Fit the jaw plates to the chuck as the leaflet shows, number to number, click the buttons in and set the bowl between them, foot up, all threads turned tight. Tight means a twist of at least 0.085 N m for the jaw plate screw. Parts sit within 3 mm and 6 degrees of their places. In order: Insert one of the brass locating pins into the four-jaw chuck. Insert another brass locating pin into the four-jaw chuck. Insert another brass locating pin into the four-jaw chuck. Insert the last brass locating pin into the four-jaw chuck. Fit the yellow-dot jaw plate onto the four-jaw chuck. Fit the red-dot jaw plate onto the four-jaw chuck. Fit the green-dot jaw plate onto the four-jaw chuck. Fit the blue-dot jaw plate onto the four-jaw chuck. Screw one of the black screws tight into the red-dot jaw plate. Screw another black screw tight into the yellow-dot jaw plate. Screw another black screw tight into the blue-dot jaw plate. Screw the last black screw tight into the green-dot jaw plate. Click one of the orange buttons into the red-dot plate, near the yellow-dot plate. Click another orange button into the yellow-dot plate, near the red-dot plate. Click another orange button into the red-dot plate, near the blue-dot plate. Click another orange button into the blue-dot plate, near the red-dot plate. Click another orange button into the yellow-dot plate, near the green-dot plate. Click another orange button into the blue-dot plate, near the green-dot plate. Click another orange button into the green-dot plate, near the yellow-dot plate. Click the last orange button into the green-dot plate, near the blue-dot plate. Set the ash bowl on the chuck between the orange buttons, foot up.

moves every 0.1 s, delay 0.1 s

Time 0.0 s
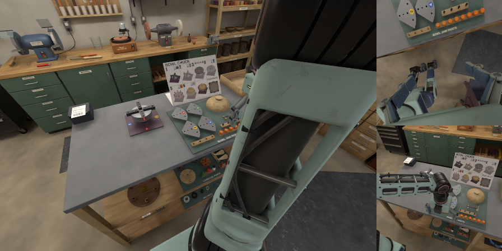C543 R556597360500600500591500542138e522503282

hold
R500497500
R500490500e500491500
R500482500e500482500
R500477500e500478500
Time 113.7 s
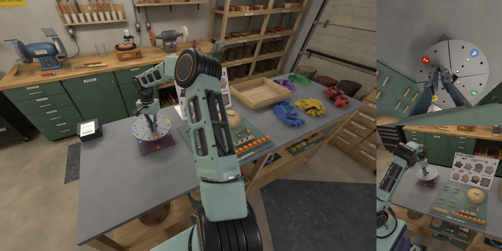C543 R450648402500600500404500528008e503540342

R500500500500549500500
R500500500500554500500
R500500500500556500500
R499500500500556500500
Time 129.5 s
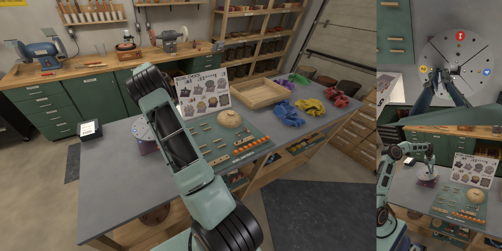C543 R456647418500600501427501432008e473549336

hold
R499499500500498500500
R499499500500488500500
R500499500500475500500
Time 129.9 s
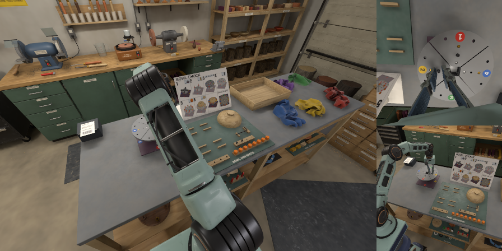C543 R456648418500600500428500431018e473549336

R500499501500460500500
R500499501500447500500
R500499500501443501500
R501499500501443501500
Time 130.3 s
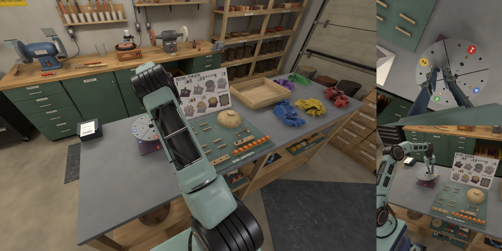C543 R456648418501600500476500403018e476548337

R501500500500443500500
R499500500500441500500
R500500500500442500500
R501499500500442500500e515498506
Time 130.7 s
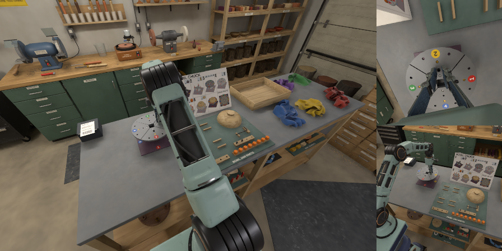C543 R456648418500600500559500419018e482546339

R500499500500441500500
R500499501500442500500
R500500500500443500500
R500500500500442500500
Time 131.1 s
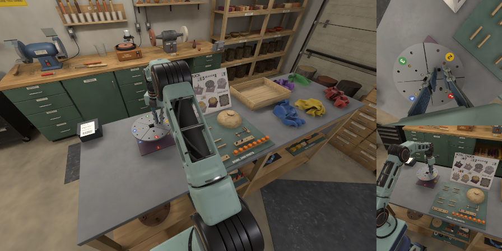C543 R456647418500600500600500493018e487546341

R500500500500442500500
R500500500500441500500
R501500500500443500500
R501500500500442500500
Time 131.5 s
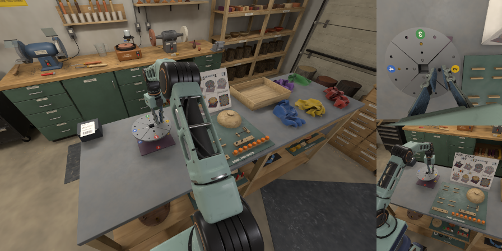C543 R456647418500600500569500572018e492547343

R500500500500442500500
R500500500500442500500
R500500500500442500500
R500500500500442500500
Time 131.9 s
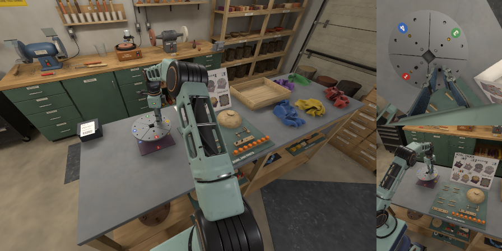C543 R456647418500600500490500599018e497548345

R500500500500441500500
R500499501501443500500
R500500501501455500500e511505505
R500500500500467500500
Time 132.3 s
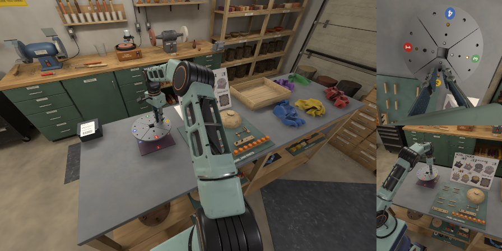C543 R456647418500600500418500557018e501549347

R500501500500482500500
R500500500500494500482
hold
R500500500
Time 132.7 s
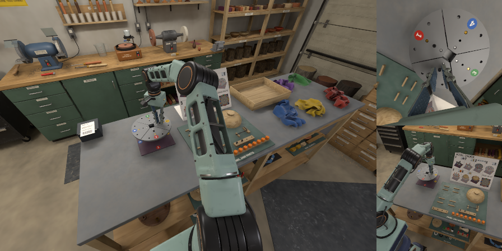C543 R456647418500600500404500529016e504550348

hold
hold
hold
R501500500500502500500
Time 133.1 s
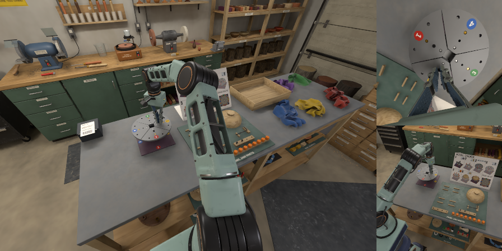C543 R456647418500600500404500529008e504550348

R501500500500512500500
R501501500500525500500
R500501500500540500500
R500501500499552500500
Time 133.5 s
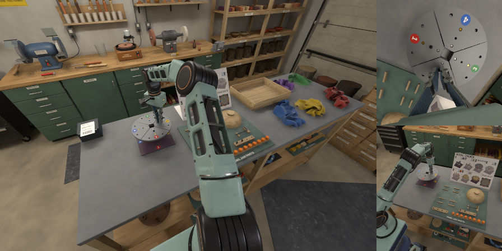C543 R456647418500600500411499546007e503550348

R501501500499557500500
R501501500499558499500
R501503498500559499500
R499502500501558500500
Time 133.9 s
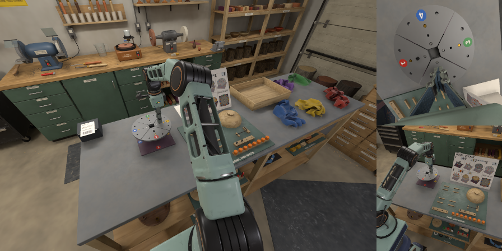C543 R456647418500600499473501596000e498548346

R499502500500558500500
R499502500500559500500
R499502500500556500500
R499502501500535500500
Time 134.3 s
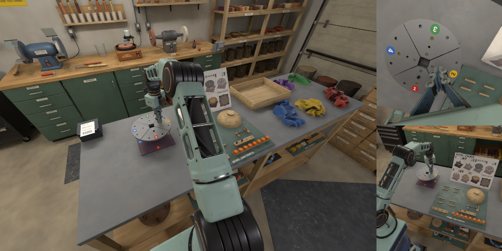C543 R456647418500600500557500582000e493547343

R499502500500512500500
hold
hold
R500500500500500500500
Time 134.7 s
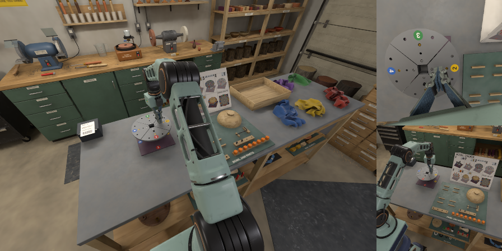C543 R456647418500600500580500560000e491546343

hold
hold
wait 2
R499499500
R498499501500500500518
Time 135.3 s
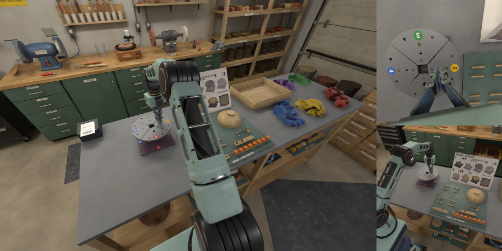C543 R456647418500600500580500560000e491546343

hold
hold
hold
R500500500
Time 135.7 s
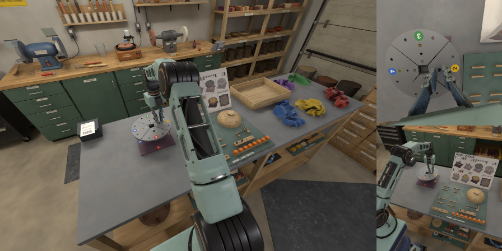C543 R456647418500600500580500560018e491546343

hold
R500499500500498501500
R500500500500487501500
R500500500500475500500
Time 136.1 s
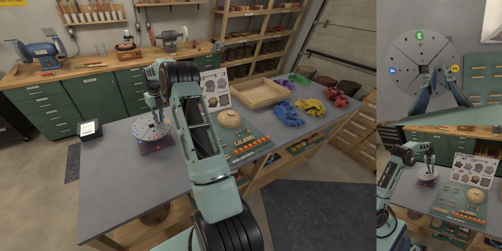C543 R456647418500600500579500561018e491546343

R500500500500460499500
R500500500500447500500
R501500500500442500500
R501500500500441500500
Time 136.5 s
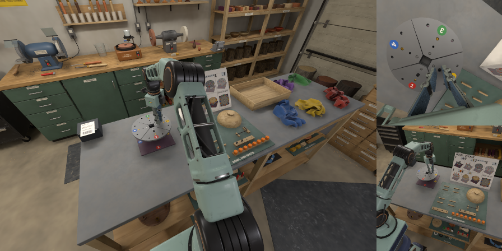C543 R456646418500600500524500597018e494547344

R500500500500441500500
R500500500500441500500
R501500500500441500500
R500500500501443500500
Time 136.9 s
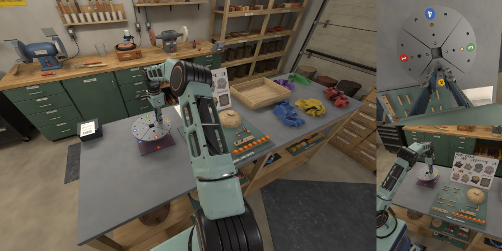C543 R456646418500600500440500580018e499548346

R500500501501453500500
R500500500500467500500
R500500500500483500500
R500500500500495500500
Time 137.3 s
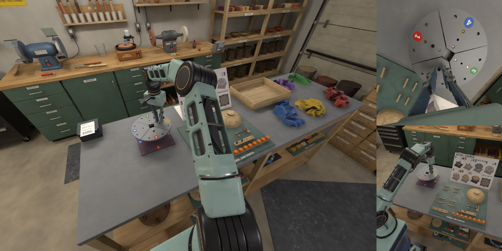C543 R456646418500600500405500530018e503550348

hold
hold
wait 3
R500503500
R500505500
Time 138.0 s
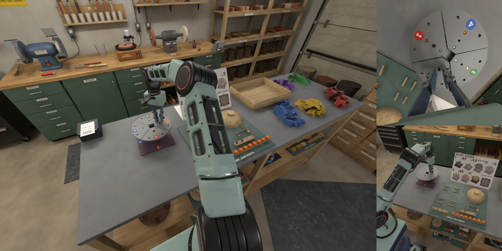C543 R456646418500600500404500529018e503550348

hold
R500501500500500500482
hold
hold
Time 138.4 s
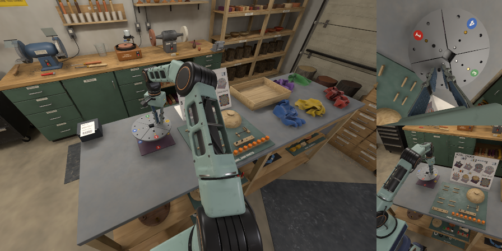C543 R456648418500600500404500529016e503550348

R500500500
hold
hold
R500500500500502500500
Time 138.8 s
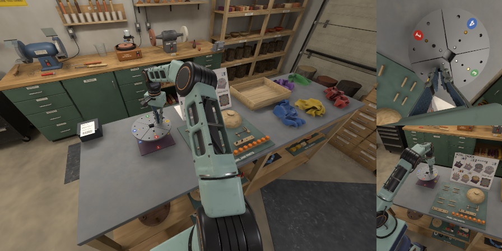C543 R456648418500600500404500529008e503550348

R500500500500512500500
R500500500500524500500
R500500500500540500500
R500500500500552500500
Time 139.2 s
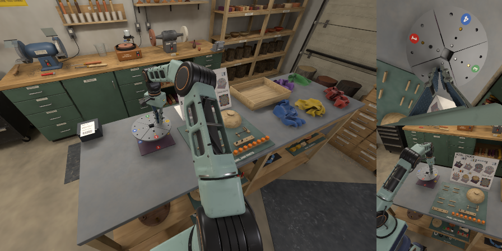C543 R456648418500600500411500546008e502550347

R500500500500557500500
R500500500500558500500
R500500500500558500500
R500500500500559500500
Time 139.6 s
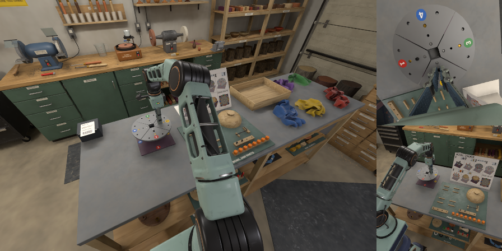C543 R456648418500600500472500596008e497548345

R500501500500558500500
R500501500500559500500
R500501500500558501500
R500501500500558501500e493499498
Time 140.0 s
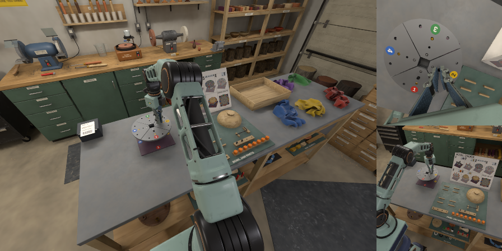C543 R456648418500600500556500583008e492547343

R500501500499559500500
R500501501499558500500
R500501500500557500500
R500501500500558500500
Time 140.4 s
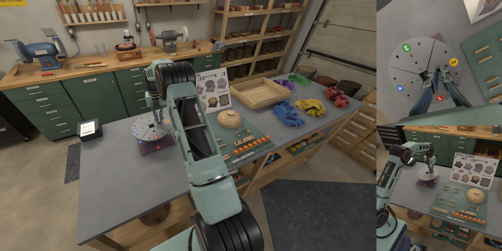C543 R456648418500600500598500521008e488547342

R500501500500559500500
R500501500500559500500
R500501500500557500500
R500502500499558500500
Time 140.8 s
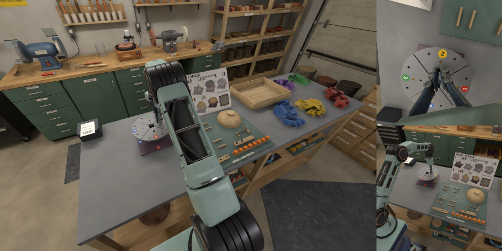C543 R456648418500600500572500430008e483546339

R500502500499559500500
R500502500499557499500
R500502500499558499500
R500502500500556500500
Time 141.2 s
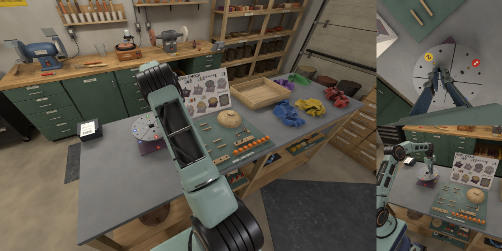C543 R456648418500600500493500400008e478548338

R500502500500546500500
R500502500500533499500
R500502499500518499500
hold
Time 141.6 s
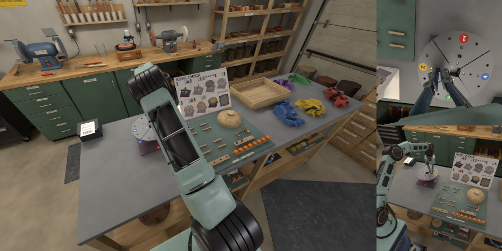C543 R456647418500600500431500427008e474549336

hold
R500502499499499500510
hold
hold
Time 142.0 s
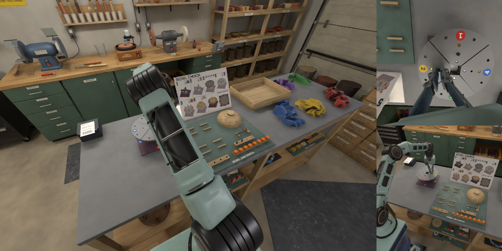C543 R456647418500600500427500431009e473549336

hold
R500500501500498500500
R500499500500488500500
R500499500500475500500
